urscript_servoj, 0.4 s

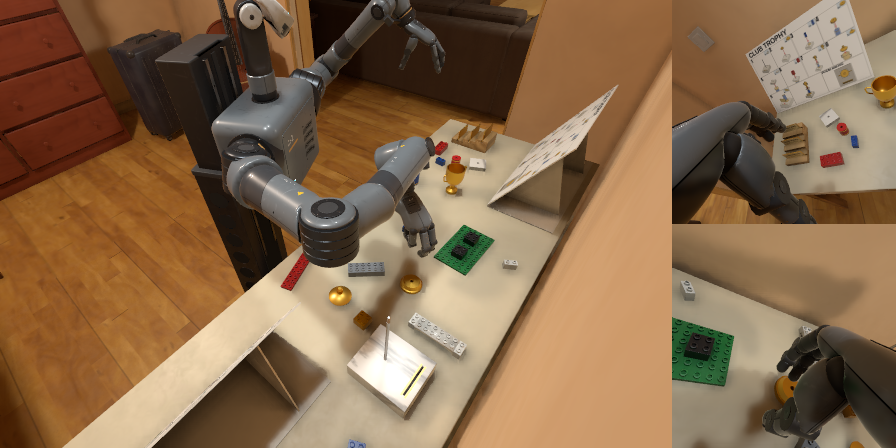R joints 85 58 -79 118 -117 106 -52, 465 -123 846, 5 -1 -100, 61 -79 4, 47, tips 17 15 123, 26 79 124, 6 78 124, -13 40 66. L joints -20 73 62 130 89 -98 21, 382 452 1057, 0 0 -100, -100 0 0, 96, tips 17 13 122, 29 -106 123, 6 -107 125, -18 -107 121. Torso joints 518. Base. Camera 469 -741 1512, -24 67 -70, 96 28 -6
servoj([1.4810, 1.0054, -1.3743, 2.0666, -2.0489, 1.8461, -0.9023]) # right
rq_move(130) # right
set_thumb([0.017, 0.015, 0.123]) # right
set_index([0.026, 0.079, 0.124]) # right
set_middle([0.006, 0.078, 0.124]) # right
set_ring([-0.013, 0.040, 0.066]) # right
servoj([-0.3415, 1.2686, 1.0740, 2.2625, 1.5607, -1.7119, 0.3672]) # left
rq_move(0) # left
set_thumb([0.017, 0.013, 0.122]) # left
set_index([0.029, -0.106, 0.123]) # left
set_middle([0.006, -0.107, 0.125]) # left
set_ring([-0.018, -0.107, 0.121]) # left
set_torso([0.518])
set_base([0.000, 0.000, 0.0000])

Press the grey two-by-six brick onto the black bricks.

servoj([1.6810, 1.0978, -1.6176, 2.2746, -1.7801, 1.8571, -0.4615]) # right
set_thumb([0.016, 0.015, 0.123]) # right
set_index([0.026, 0.078, 0.125]) # right
servoj([-0.3415, 1.2683, 1.0738, 2.2628, 1.5597, -1.7112, 0.3671]) # left
set_base([0.000, 0.000, 0.0006])
